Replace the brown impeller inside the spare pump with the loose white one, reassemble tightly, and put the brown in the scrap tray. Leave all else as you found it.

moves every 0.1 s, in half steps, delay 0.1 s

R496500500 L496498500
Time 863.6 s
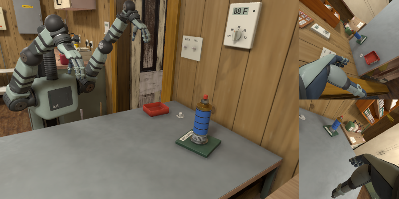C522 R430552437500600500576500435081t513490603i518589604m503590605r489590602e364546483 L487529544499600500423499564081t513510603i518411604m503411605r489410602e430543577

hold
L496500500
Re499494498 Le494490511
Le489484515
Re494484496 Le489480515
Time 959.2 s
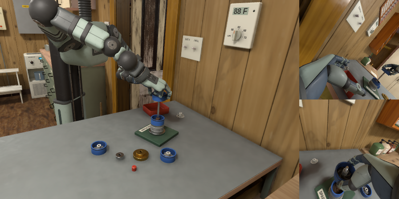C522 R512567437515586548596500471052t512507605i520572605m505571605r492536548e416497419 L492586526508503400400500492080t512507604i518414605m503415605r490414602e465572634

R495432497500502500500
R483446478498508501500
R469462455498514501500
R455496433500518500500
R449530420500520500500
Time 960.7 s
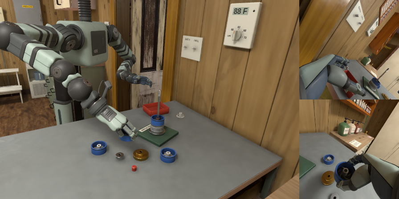C522 R482591387536586535570500428052t512507605i520572605m505571605r492536548e389519413 L492586526508504400400500492080t512507604i518414605m503415605r490414602e465572634

R454574434500524500500
R459576438500524500500
R471570454500518500500
R481564475500514500500
R491546492
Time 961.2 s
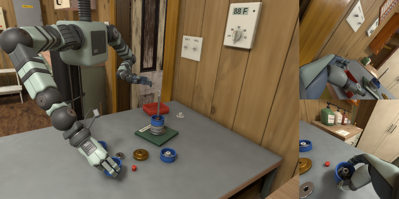C522 R473611372542586528556500417052t512507605i520572605m505571605r492536548e397522412 L492586526508504400400500492080t512507604i518414605m503415605r490414602e465572634

R496526501
R498508504
R497502505498502501500
hold
R497502503
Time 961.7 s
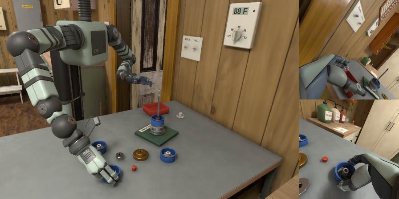C522 R473614372542587527554500416052t513507605i520572605m506571605r492536548e400524412 L492586526508503400400500492080t512507604i518414605m503415605r490414602e465572634

Rt501514499i500493500m499493499
Rt500505500i500498500m500498500
R497500503t499500500i500501500m500501500
Rt500499500
Ri499501500m500501500
Rt500499500m500501500
R498494504t499497500i500503500m500503500
R500480503t499494500i500507500m500506500r500499502
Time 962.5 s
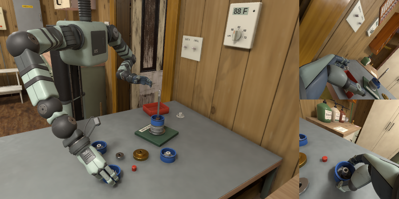C522 R473614372542587527554500416057t513504605i520574605m506574605r492536548e400524412 L492586526508504400400500492080t512507604i518414605m503415605r490414602e465572634

R501464504500498500500t500491500i500509500m500509500r500499504
R509448519500490500500i500506500r500499505
R519442534499482498500t500497500r500499505
R521454540500482500500
R520472535500488500500r500500502
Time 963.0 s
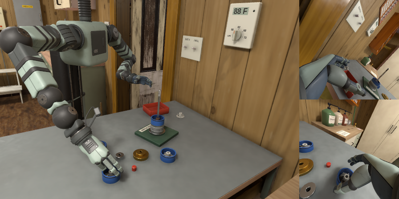C522 R476603377539587531562500422074t513496605i520583605m506582605r492534554e393520412 L492586526508503400400500492080t512507604i518414605m503415605r490414602e465572634

R511488522500494500500
Rr500500501
hold
R498496501
hold
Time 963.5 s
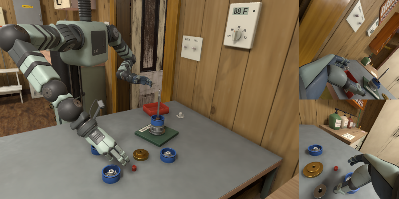C522 R478602380538587532564500423074t513496605i520583605m506583605r492534555e393519412 L492586526508504400400500492080t512507604i518414605m503415605r490414602e465572634

hold
R500496503
R500496506
hold
hold
hold
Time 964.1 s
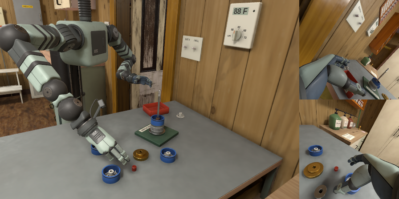C522 R478601380538587532564500423074t513496605i520583605m506583605r492534555e393519412 L492586526508504400400500492080t512507604i518414605m503415605r490414602e465572634

R498496501m500499500
Rt500498500i498502500m499488498
Rt500496499i495504499m498466486
Rt500495499i494505499m499461470
Rt500495499i495504499m501471462
hold
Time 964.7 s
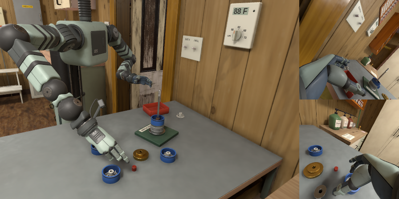C522 R478601380538587532564500423062t513491604i514589604m504540576r492534555e393519412 L492586526508504400400500492080t512507604i518414605m503415605r490414602e465572634

hold
Rm500499496
hold
R504496510500496500500t500508501i500497501
R513494524500492500500t500511501i500493501
R525488544500486500500t500513501i500491501
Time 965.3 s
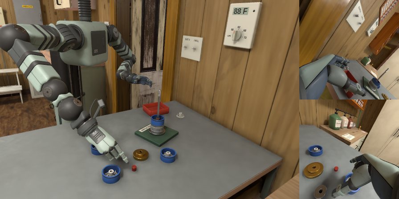C522 R479601382538586533566500425052t513496604i513585605m505537563r492534555e394518412 L492586526508504400400500492080t512507604i518414605m503415605r490414602e465572634

R538482565500480500500t500511500i500490500
R548478580500476500500t500511500i500490500
R553478586500474500500t500511500i500490500e538480501
R555478588500472500500t500511500i500490500
R555480588500472500500t500511500i500490500
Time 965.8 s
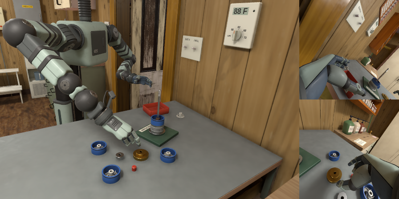C522 R490597400531587540579500439029t513512605i513570605m505537563r492534555e402513413 L492586526508504400400500492080t512507604i518414605m503415605r490414602e465572634

R553480586500472500500t500508500i500489500
R553480589500472500500t500501500i500494500
R552482587500472500500t500503499i500494499m500500499
R551484586500474500500t500499500i499500500m501500500
R544488573502478499500t500503500i500497500m501500500
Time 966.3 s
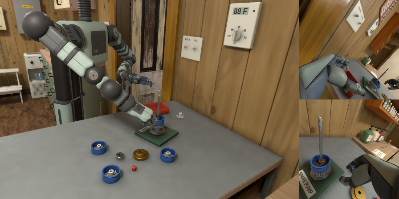C522 R505592422519587546592500461015t513521604i513558605m505537562r492534555e418507416 L492586526508504400400500492080t512507604i518414605m503415605r490414602e465572634

R530494553502484499500t500503500m500499500
R516496534500490500500t500510498i501490498m500500498r500500498
R506496516t500501500i500499500m499500500r500500501
Rt500502500i500498500r500500501
Rt501507498i501494498m500500499r500500499
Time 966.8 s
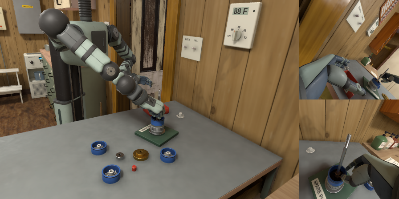C522 R511591433514587548596500471008t513525604i513554605m505536562r492534556e424507418 L492586526508503400400500492080t512507604i518414605m503415605r490414602e465572634

Rt500498501i500501501m500500501r499500500
Ri499504501r500500501
Rr500500501
Rt500497500
hold
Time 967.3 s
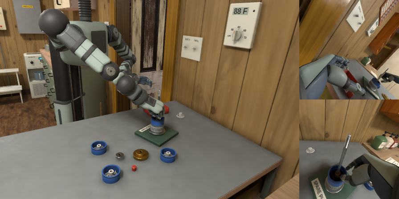C522 R511591432514587548596500471010t513523605i513556605m505536563r492534556e424507418 L492586526508503400400500492080t512507604i518414605m503415605r490414602e465572634

hold
hold
R497500500
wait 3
R502506511
R504512520
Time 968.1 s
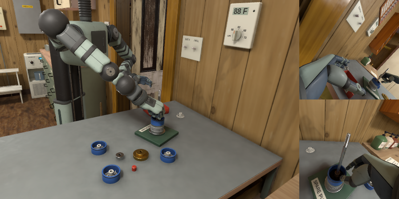C522 R511591432514587548596500471011t513523604i513556605m505536563r492534556e424507418 L492586526508503400400500492080t512507604i518414605m503415605r490414602e465572634

R505518524
R504518523
R502518517
R501514510
R500508503
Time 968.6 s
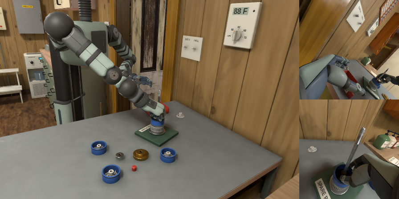C522 R512596437514587548596500471011t513523604i513555605m505536563r492534556e428509419 L492586526508503400400500492080t512507604i518414605m503415605r490414602e465572634

R498504501
hold
hold
Rt500502500i500499500
R497502500t499504500i500497500
hold
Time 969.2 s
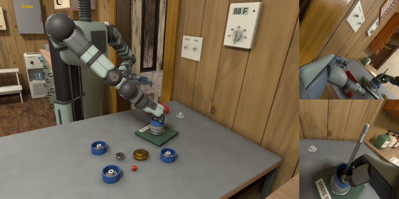C522 R512597437515587548596500471007t513525604i513553605m505536563r492534556e428510419 L492586526508503400400500492080t512507604i518414605m503415605r490414602e465572634

Rt500504500i500497500
Rt500501500i500499500
Rt501507498i501494498m500500498r500500498
Rt501513496i502488496m500500497
Rt501509497i501491497r500500497
Rt500504499i500496499m500500497
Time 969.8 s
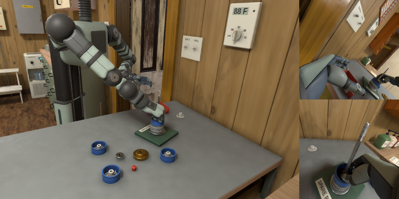C522 R512597437514587548596500471003t513528604i513551605m505537560r492534554e428510419 L492586526508503400400500492080t512507604i518414605m503415605r490414602e465572634

Rr500500498
Rm500500497r500500498
Rt500506498i501494498r500500498
hold
R498490501i501495499m500500498r500501498
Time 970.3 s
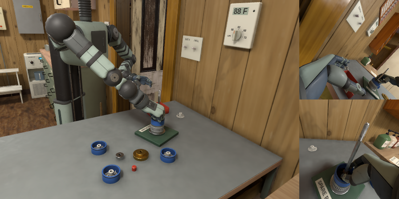C522 R512597437514587548596500471004t513527604i513551605m505537557r492534550e428510419 L492586526508503400400500492080t512507604i518414605m503415605r490414602e465572634

R498472501t500505499i500496499
R498452501e482480497
R498438501t500504499i500497499
R498432501m500500501r500500501
R498432501
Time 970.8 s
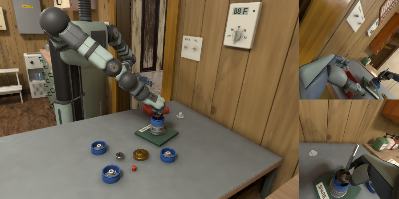C522 R512585437514587548596500471005t512527604i513551605m505537555r492535549e423503418 L492586526508503400400500492080t512507604i518414605m503415605r490414602e465572634

R498430501
R498430501m500500501r500500501
R498430501
R498432501
R497432500
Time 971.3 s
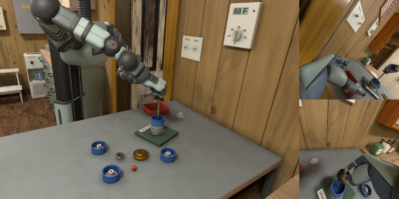C522 R512566437514586548596500471004t512527604i513551605m505537557r492535551e417495420 L492586526508503400400500492080t512507604i518414605m503415605r490414602e465572634

R497434500
R485444495499502498500
R463462482500508500500
R443496470500512500500
R433536463500514500500e437540476
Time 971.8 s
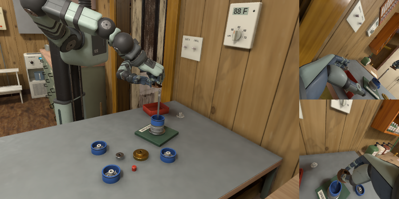C522 R506556434517587547594500466004t512527604i513551605m505537557r492535551e407491420 L493586527508503400400500492080t512507604i518414605m503415605r490414602e465572634

R434570464500516500500
R443588470500518500500
R449594475500518500500
R455594478500516500500
R455596478500516500500
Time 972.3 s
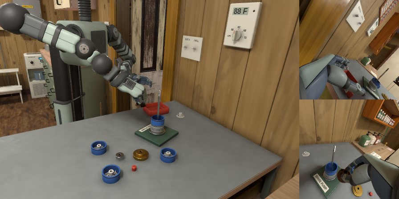C522 R492579425524586544588500452004t512527604i513551605m505537557r492535551e394507414 L492586526508504400400500492080t512507604i518414605m503415605r490414602e465572634

R455596478498518501500
R455596478498518501500
R459596480499518498500
R467590483499516498500
R478576490500512500500
